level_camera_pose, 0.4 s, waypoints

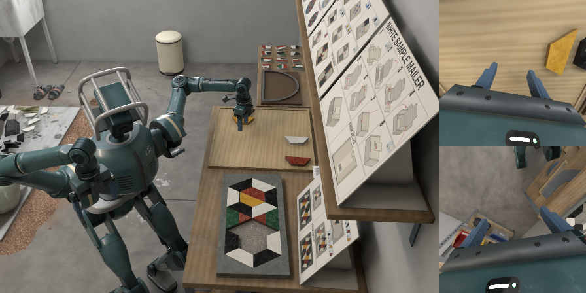R -401 970 970, 0 100 0, 72 0 69, 110. L 79 1215 1728, 0 100 1, 41 0 91, 63. Base. Camera 2130, -2 61 79, 100 3 0
R400742493500600500572500569110 L520804682500600501541500591063 B500500500

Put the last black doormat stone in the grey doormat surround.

L522807722500600501513499599063
